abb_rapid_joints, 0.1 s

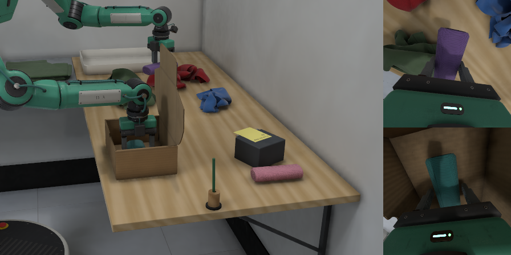R joints 37 -2 -54 59 28 -84 -75, 585 34 782, 0 0 -100, 87 50 0, 73. L joints 4 49 1 90 49 -95 60, 478 579 906, -1 0 -100, 88 -48 -1, 57. Torso joints 799. Base. Camera 1151 -1442 1523, -24 89 -38, 96 27 2
T_ROB_R: MoveAbsJ [36.8,-1.6,-54.3,59.1,28.2,-84.4,-74.5], vmax, fine, tool0;
T_ROB_R: g_MoveTo 73.2;
T_ROB_L: MoveAbsJ [3.9,49.3,1.4,89.6,49.1,-95.1,60.1], vmax, fine, tool0;
T_ROB_L: g_MoveTo 56.9;
Set_torso [798.5];
Set_base [0.0,0.0,0.0];

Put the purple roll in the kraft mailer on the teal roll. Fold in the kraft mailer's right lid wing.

T_ROB_R: MoveAbsJ [36.8,-1.3,-54.1,60.4,28.4,-85.4,-74.2], vmax, fine, tool0;
T_ROB_L: MoveAbsJ [3.3,49.4,0.3,92.1,49.3,-95.4,58.2], vmax, fine, tool0;
T_ROB_L: g_MoveTo 42.1;
